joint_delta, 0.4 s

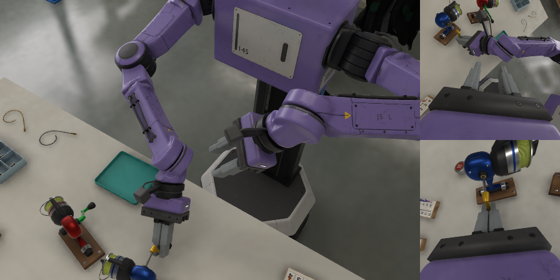R joints 73 9 99 72 23 61 43, 672 88 60, 67 34 -66, 30 -94 -18, 6. L joints 119 59 78 108 -39 -71 -157, 518 131 260, 25 -59 -77, -71 -65 27, 40. Torso joints 688. Camera 886 377 863, -51 -37 -77, -59 81 0

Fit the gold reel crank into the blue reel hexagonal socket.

R503479504459515485484494
